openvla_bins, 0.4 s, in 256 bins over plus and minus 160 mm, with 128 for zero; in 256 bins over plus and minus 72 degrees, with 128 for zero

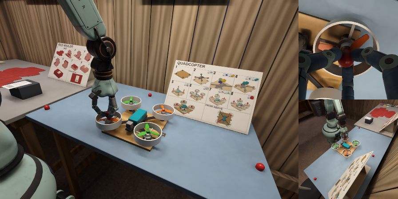R -171 54 565, -6 89 45, -79 -32 52, 18, tips 0 -19 146, 12 6 145, -16 8 145. Base. Camera 406, 7 -89 -45

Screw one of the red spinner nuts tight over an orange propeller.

128 127 130 123 200 164 5 128 129 127 128 128 128 128 128 128 128 128 128
